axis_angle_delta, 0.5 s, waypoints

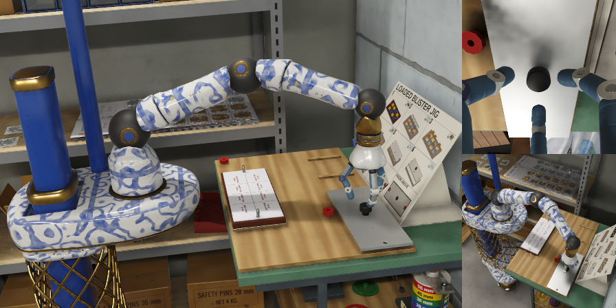R 652 -178 79, -1 0 -100, 86 -51 -1, 52, tips 0 -38 146, 27 16 146, -28 16 146. Base. Camera 195 -1430 766, 8 92 -39, 99 -12 -6

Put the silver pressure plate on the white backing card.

position: 0.0 0.0 -0.5; rotation: -0.29 -0.96 -0.04 0.1; thumb: 0.0 0.5 0.0; index: 0.2 0.1 0.0; middle: -0.2 0.1 0.0
